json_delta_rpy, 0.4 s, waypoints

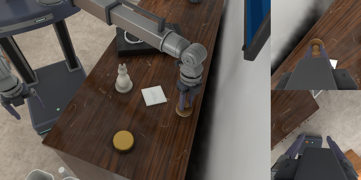R 600 -80 74, 0 0 -100, 0 -100 0, 80. L 849 467 76, 14 0 -99, 0 -100 0, 26. Camera 1147 98 747, -54 27 -80, 45 89 0

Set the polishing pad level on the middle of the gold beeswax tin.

{"right": {"position": {"x": -0.1, "y": -0.1, "z": -0.1}}, "left": {"position": {"x": -0.8, "y": -153.3, "z": 0.5}, "rotation": {"roll": 0.1, "pitch": 0.0, "yaw": 0.0}, "grip": 0.00}}
